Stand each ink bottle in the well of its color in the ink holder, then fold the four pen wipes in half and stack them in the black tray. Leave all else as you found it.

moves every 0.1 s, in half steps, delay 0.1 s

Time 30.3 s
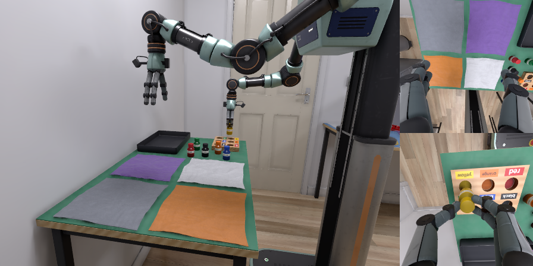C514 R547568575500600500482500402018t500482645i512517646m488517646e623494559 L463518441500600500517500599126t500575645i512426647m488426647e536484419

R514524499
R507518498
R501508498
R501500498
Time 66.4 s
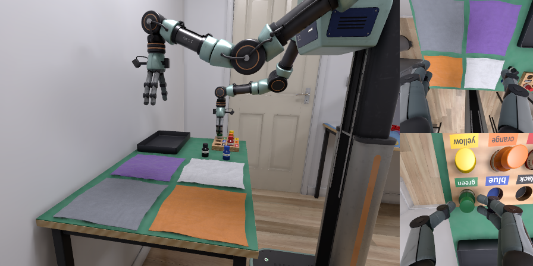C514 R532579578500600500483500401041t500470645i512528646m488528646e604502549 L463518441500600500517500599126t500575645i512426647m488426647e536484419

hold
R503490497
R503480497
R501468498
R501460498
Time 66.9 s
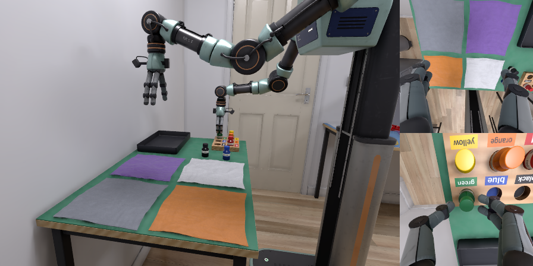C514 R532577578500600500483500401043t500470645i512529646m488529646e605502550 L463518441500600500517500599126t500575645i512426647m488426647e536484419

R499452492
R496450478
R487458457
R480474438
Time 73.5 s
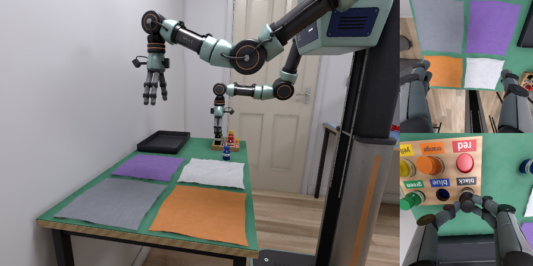C514 R526573545500600500482500402018t500483645i512518646m488517646e604511529 L463518441500600500517500599126t500575645i512426647m488426647e536484419

R500504497
R501506498
R501508498
R501510498
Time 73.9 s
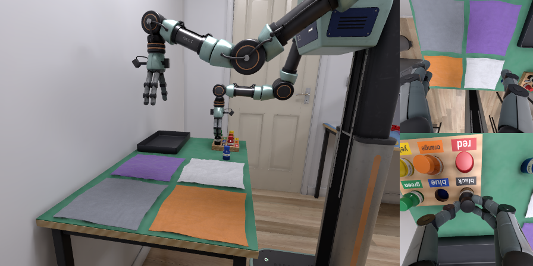C514 R526575545500600500482500402018t500483645i512518646m488517646e604511529 L463518441500600500517500599126t500575645i512426647m488426647e536484419

R501510498
R503508497
R503506497
R503504497
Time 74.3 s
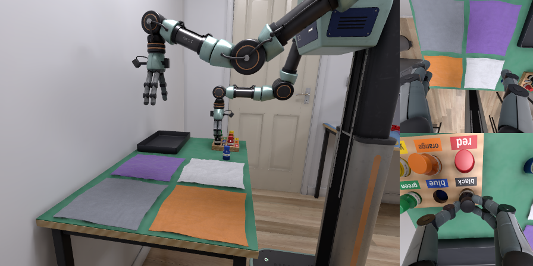C514 R526577545500600500482500402018t500483645i512518646m488517646e604511528 L463518441500600500517500599126t500575645i512426647m488426647e536484419

R501502498
R501502498
R501502498
hold
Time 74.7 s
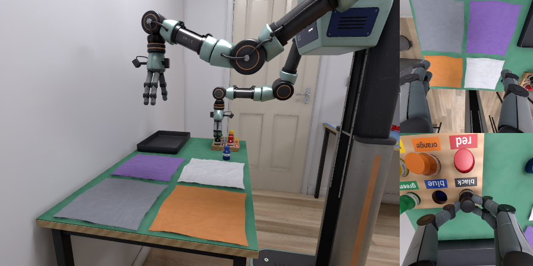C514 R526578545500600500482500402018t500483645i512518646m488517646e603511528 L463518441500600500517500599126t500575645i512426647m488426647e536484419

R503500500
R503502500
hold
R501498498
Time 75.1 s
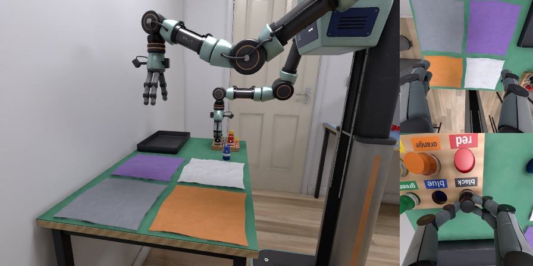C514 R526579545500600500482500402018t500483645i512517646m488517646e603511528 L463518440500600500517500599126t500575645i512426647m488426647e536484419

hold
R501498498
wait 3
Rt500508497i500492497m500494498
Rt500503499i500497499m500498499
Rt500499500i500501500m500501500
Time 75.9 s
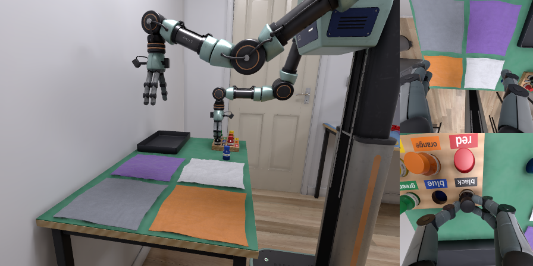C514 R526578545500600500482500402018t500482645i512517646m488517646e603511528 L463518441500600500517500599126t500575645i512426647m488426647e536484419

Rt500498500i500502500m500502500
Rt500497500i500503500m500503500
Rt500496500i500504500m500504500
Rt500490500i500510500m500511500
Rm500509500
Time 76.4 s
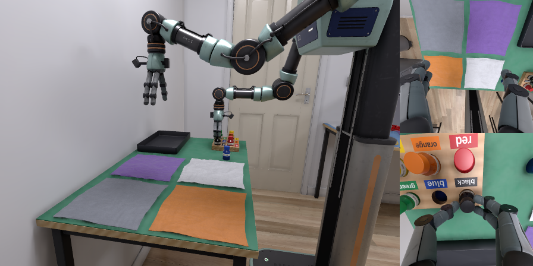C514 R526579545500600500482500402027t500478645i512521646m488521646e603511528 L463518441500600500517500599126t500575645i512426647m488426647e536484419

Rt500493500
hold
hold
hold
R503484497
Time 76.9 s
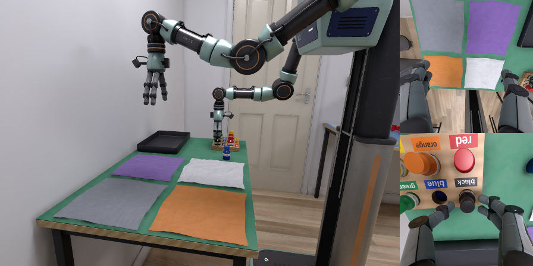C514 R526579545500600500482500402043t500469645i512529646m488529646e603511528 L463518441500600500517500599126t500575645i512426647m488426647e536484419

R503468497
R504446495
R505434488
R507442464
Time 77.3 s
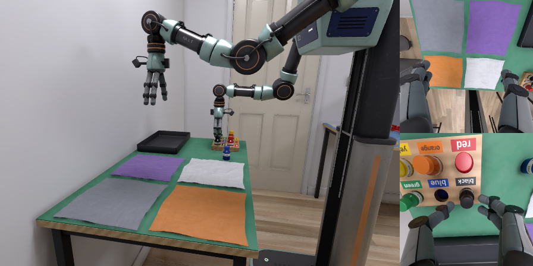C514 R526573544500600500482500402043t500469645i512529646m488529646e604511529 L463518441500600500517500599126t500575645i512426647m488426647e536484419

R511460441
R514480422
R517492417
R517498417
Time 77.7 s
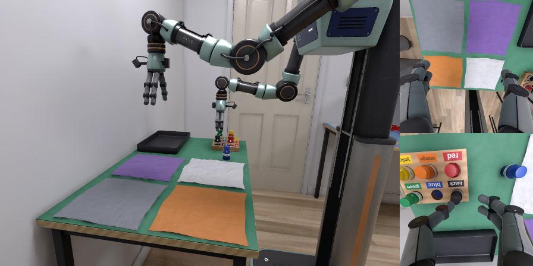C514 R528564534500600500482500402043t500469645i512529646m488529646e606513522 L463518441500600500517500599126t500575645i512426647m488426647e536484419

R514498425
R511498441
R508498457
R507500480
